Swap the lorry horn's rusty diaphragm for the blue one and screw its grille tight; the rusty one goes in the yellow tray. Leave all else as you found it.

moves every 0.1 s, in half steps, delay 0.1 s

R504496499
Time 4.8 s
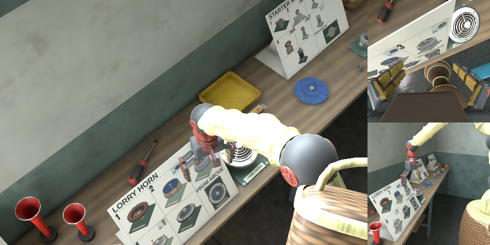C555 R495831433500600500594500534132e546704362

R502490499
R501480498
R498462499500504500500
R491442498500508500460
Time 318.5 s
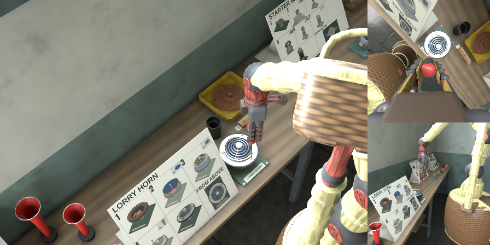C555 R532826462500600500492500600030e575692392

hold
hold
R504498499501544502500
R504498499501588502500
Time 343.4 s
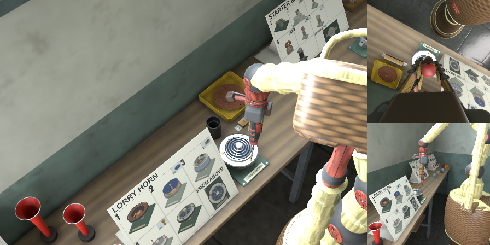C555 R533827463500600499451499413030e575693393

R501494498502556501500
R502488499502506501500
R502486499502452501500
R502490499501414502500
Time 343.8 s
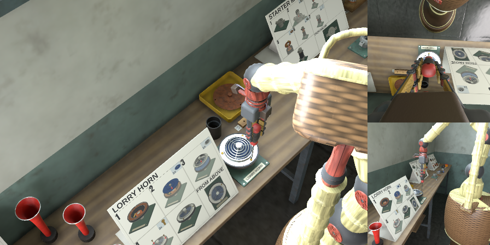C555 R533826463500600500443500418030e575693391

R503498497500398500500
R502498499500396500500
R502496499500394500500
R502496499500394500500
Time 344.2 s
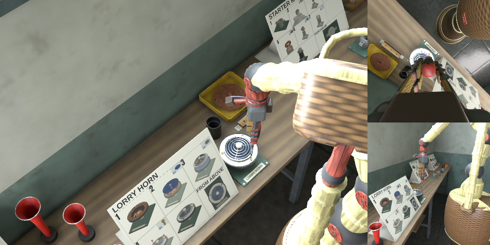C555 R533826463500600500507500400030e575693391

R504496499502394499500
R503496497502394499500
R501496498500394500500
R501498498499396498500
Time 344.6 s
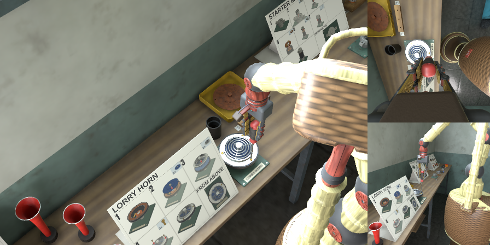C555 R532826463499600500582501443030e575693391

R502498499499396498500
R502498499500394500500
R503496497500394500500
R503496497502394499500
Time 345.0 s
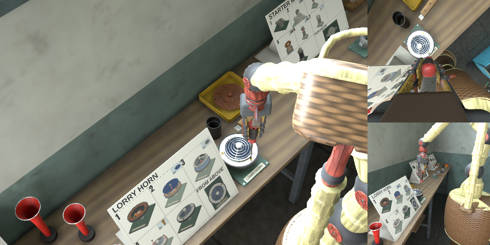C555 R532826463500600500598500518030e575693391

R503496497502394499500
R503496497500402500500
R504496499500438500500
R502496499500478500500
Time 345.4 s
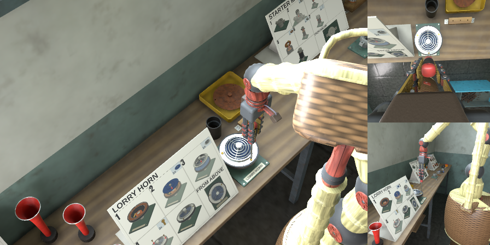C555 R532826462500600500567500574030e575693391

hold
R502496499500500500500
R504498499
R504502499
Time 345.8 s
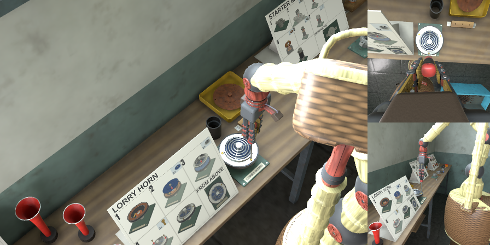C555 R532826463500600500566500575030e575693391

R502506499
R502504499
R502500499
hold
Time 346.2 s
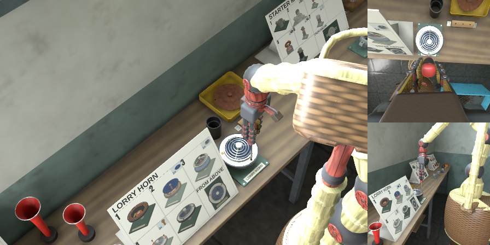C555 R532827463500600500566500575030e575693392

hold
R502498499501544502500
R502498499501588502500
R502498499501606502500
R502498499501606502500
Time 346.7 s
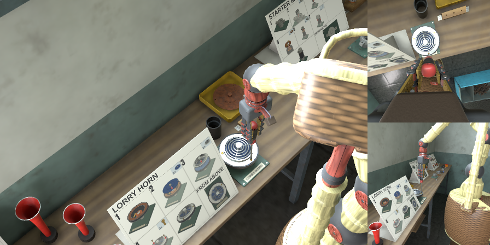C555 R532827463500600500595500533030e575693392

R504498499501608502500
R504500499501608502500
R504500499501608502500
R502500499501608502500
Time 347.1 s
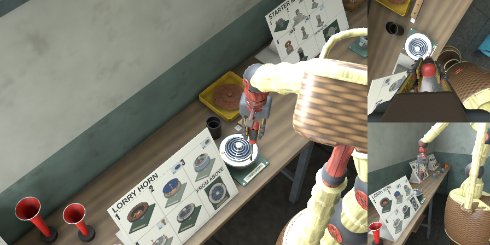C555 R532827463500600500589499455030e575694392

R502500499501608502500
R504500499501606502500
R504500499502606501500
R503500497502608501500
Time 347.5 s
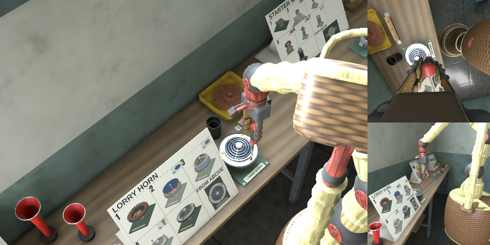C555 R533827463501600499530499404030e574694393

R504500499502608501500
R504500499502608501500
R504500499502608501500
R504500499502598501500
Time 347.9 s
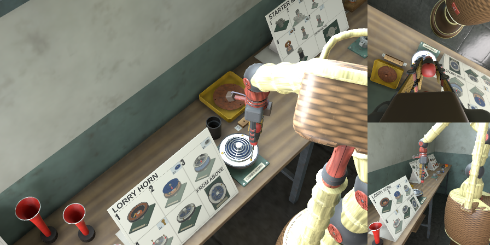C555 R533827463500600499460499408030e575694393

R504494499502556501500
R502488499502506501500
R502488499502452499500
R502492499502414499500
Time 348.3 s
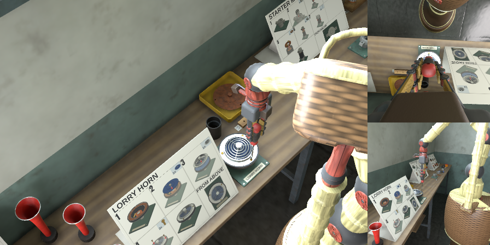C555 R533826463500600500443500418030e575693391

R501496498500398500500
R502496499500394500500
R502496499500394500500
R502496499500396500500
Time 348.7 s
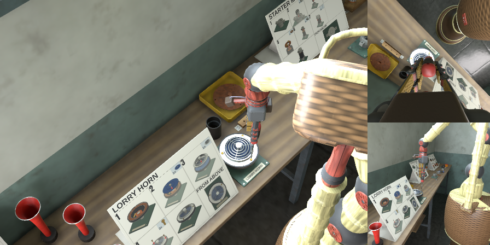C555 R533826463500600500518500402030e575693391

R501496498500396500500
R503496497500394500500
R503498497500394500500
R502498499500394500500
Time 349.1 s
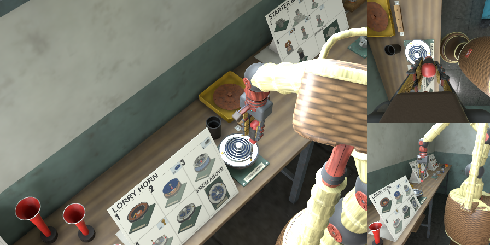C555 R532826463500600500576500435030e575693391

R502496499500394500500
R501496498500394500500
R503496497502396499500
R503498497502396499500
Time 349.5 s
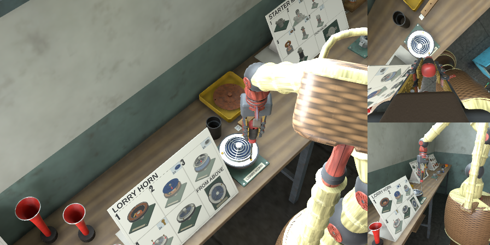C555 R532826463500600500598500518030e575693391

R503496497500394500500
R503496497499400498500
R502496499500438500500
R502498499500478500500
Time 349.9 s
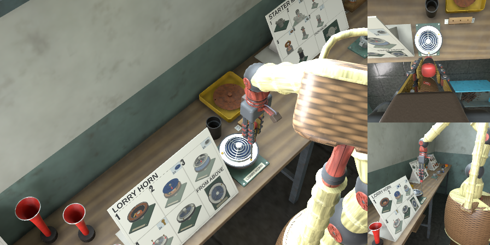C555 R532826463500600500567500574030e575693391

hold
Re494488510
hold
hold
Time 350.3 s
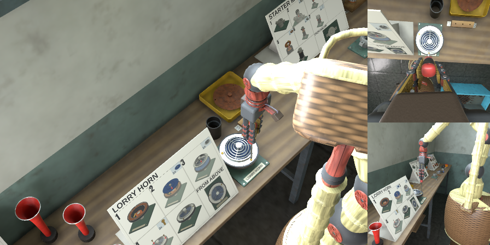C555 R532826463500600500566500575030e575693392

R502500499
R501504502
R501504502
hold
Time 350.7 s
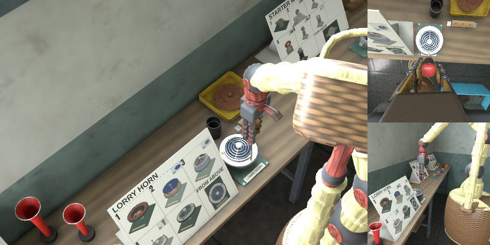C555 R532827463500600500566500575030e574693393

R502498499502498501500
hold
hold
R502498499501546502500
